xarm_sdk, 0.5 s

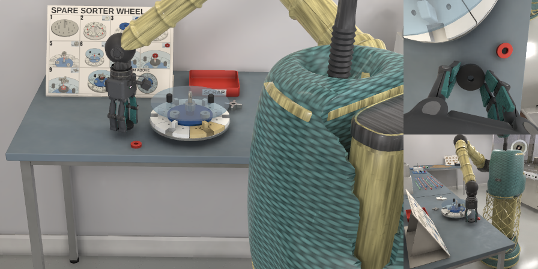R 821 21 40, -1 0 -100, -47 88 0, 55. Base. Camera -723 932 958, 69 -54 -47, -61 -79 2
arm.set_servo_cartesian([820.6, 20.6, 39.5, -180.0, -0.5, -152.0])
arm.set_gripper_position(416)
base.move(0.0, 0.0, 0.0)

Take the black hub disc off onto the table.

arm.set_servo_cartesian([819.7, 18.6, 16.4, -180.0, -0.5, -153.4])
arm.set_gripper_position(342)
